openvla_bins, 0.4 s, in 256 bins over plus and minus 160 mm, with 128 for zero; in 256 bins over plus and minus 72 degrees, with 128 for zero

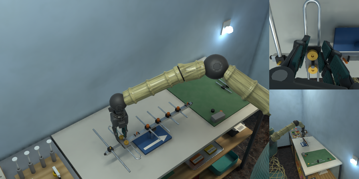R -77 232 1664, 0 74 67, 94 -23 25, 31. Base. Camera 2231, 0 -75 -67

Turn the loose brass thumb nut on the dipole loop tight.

121 134 123 128 68 74 70 128 128 128
